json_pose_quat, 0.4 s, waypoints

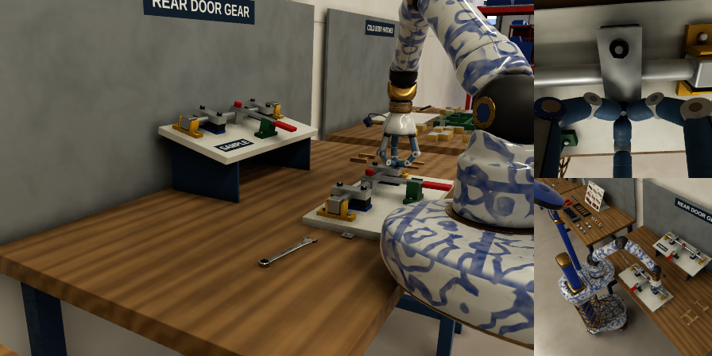R 364 -441 71, 0 0 -100, -54 -84 0, 8, tips 0 -11 132, 10 7 132, -11 6 132. Base. Camera -5 796 376, 52 -81 -26, -84 -54 0
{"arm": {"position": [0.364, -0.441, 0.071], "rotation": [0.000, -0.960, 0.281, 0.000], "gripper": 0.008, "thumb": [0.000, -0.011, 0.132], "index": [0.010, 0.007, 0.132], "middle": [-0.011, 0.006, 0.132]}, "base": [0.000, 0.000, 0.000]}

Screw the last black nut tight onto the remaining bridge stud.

{"arm": {"position": [0.364, -0.441, 0.070], "rotation": [-0.003, -0.743, 0.669, -0.003], "gripper": 0.000, "thumb": [0.000, -0.005, 0.128], "index": [0.003, 0.000, 0.126], "middle": [0.000, 0.001, 0.124]}}
